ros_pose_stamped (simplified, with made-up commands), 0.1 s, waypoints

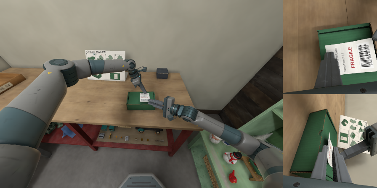R 588 -66 100, 61 74 -29, 43 0 90, 12. L 704 -34 88, 0 -42 -91, -100 0 0, 0. Base. Head 0 43. Camera 138 -1 599, 73 0 -68, -1 -100 0
right_pose: {position: {x: 0.5880, y: -0.0662, z: 0.1004}, orientation: {x: 0.395, y: 0.699, z: 0.587, w: 0.101}}
right_gripper: {position: 0.0122}
left_pose: {position: {x: 0.7045, y: -0.0338, z: 0.0877}, orientation: {x: 0.690, y: -0.691, z: 0.153, w: 0.154}}
left_gripper: {position: 0.0000}
base: {forward: 0.0000, left: 0.0000, turn_left: 0.000}
head: {pan: -0.006, tilt: 0.751}

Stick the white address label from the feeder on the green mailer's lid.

right_pose: {position: {x: 0.5585, y: -0.0461, z: 0.0610}, orientation: {x: 0.448, y: 0.705, z: 0.549, w: 0.036}}
left_pose: {position: {x: 0.7044, y: -0.0347, z: 0.0863}, orientation: {x: 0.694, y: -0.686, z: 0.156, w: 0.153}}
base: {forward: -0.0003, left: 0.0001, turn_left: 0.000}
head: {pan: 0.007, tilt: 0.751}
